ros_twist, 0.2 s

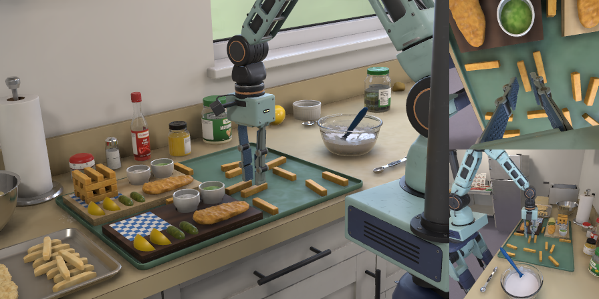R 458 114 52, 0 0 -100, 98 20 0, 28. Base. Camera -625 803 541, 82 -47 -32, -51 -86 -6

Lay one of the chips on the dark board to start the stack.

twist: {linear: {x: 0.001, y: -0.001, z: -0.012}, angular: {x: 0.00, y: 0.00, z: 0.00}}
gripper: {position: 0.028}
cmd_vel: {linear: {x: 0.000, y: 0.000}, angular: {z: 0.00}}
